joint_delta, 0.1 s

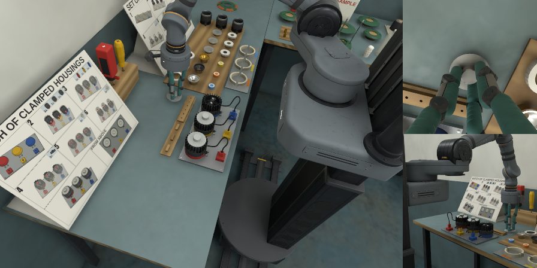R joints 63 -68 58 99 -6 26 119, 515 -105 823, 0 0 -100, 86 -51 0, 22. Torso joints 823. Base. Camera 275 607 1521, 10 -62 -78, -96 -27 10

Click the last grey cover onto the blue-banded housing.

R500499483508496509499491 B500500500
